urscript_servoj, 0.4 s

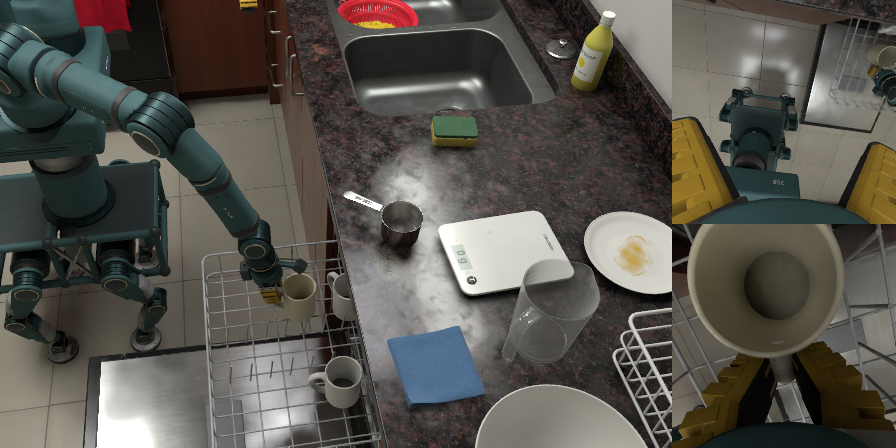R joints 37 72 -4 77 -38 11 6, 526 -455 76, 18 -3 -98, -17 -99 0, 11. L joints -38 39 -6 78 -14 75 39, 530 -82 624, 0 0 -100, 0 -100 0, 87. Torso joints 102. Camera 469 -1410 1413, 13 64 -75, 99 -17 3
servoj([0.6499, 1.2619, -0.0680, 1.3507, -0.6561, 0.1910, 0.1053]) # right
rq_move(222) # right
servoj([-0.6714, 0.6810, -0.0963, 1.3648, -0.2367, 1.3043, 0.6763]) # left
rq_move(1) # left
set_torso([0.102])

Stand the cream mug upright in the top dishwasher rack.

servoj([0.6503, 1.2625, -0.0671, 1.3493, -0.6559, 0.1931, 0.1047]) # right
rq_move(164) # right
